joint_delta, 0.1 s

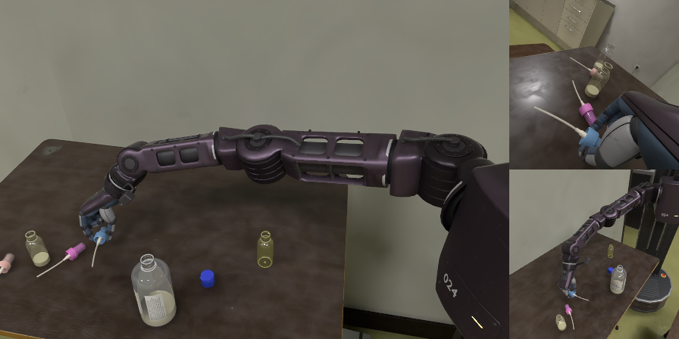R joints 81 39 -106 20 129 -42 -14, 660 -426 43, 5 20 -98, 97 -23 0, 10, tips 13 24 104, 13 55 105, 5 38 53, -8 35 47, -18 35 43. Torso joints 554. Camera 495 290 731, -19 -77 -61, -97 24 0

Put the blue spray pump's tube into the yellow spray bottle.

R496501513501488500502490t501511497i501490497m500500500r500499501l500500500 T527
